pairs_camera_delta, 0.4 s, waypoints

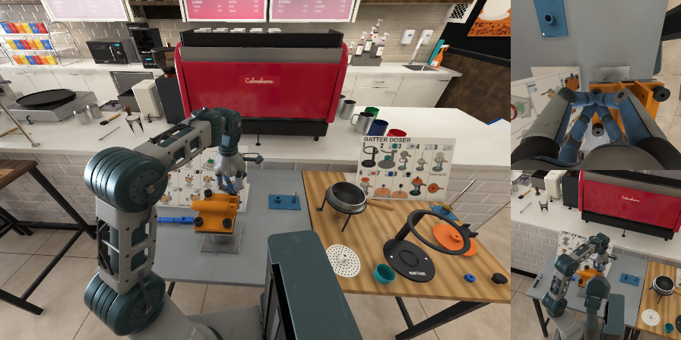R -83 66 715, 0 77 63, -78 40 -49, 5, tips 0 -12 156, 11 0 157, 0 12 157, -12 0 157. Base. Head -98 39. Camera 723, 0 -77 -64

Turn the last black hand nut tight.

position x=+0 y=+2 z=+2 rotation rx=+0.0 ry=-2.0 rz=-1.4 grip=-5 thumb thumb_x=+0 thumb_y=+2 thumb_z=-1 index index_x=-4 index_y=+0 index_z=-2 middle middle_x=+0 middle_y=-4 middle_z=-2 ring ring_x=+2 ring_y=+0 ring_z=-1 | base forward=+0 left=+0 turn_left=+0.0 | head pan=+0.5 tilt=+0.1
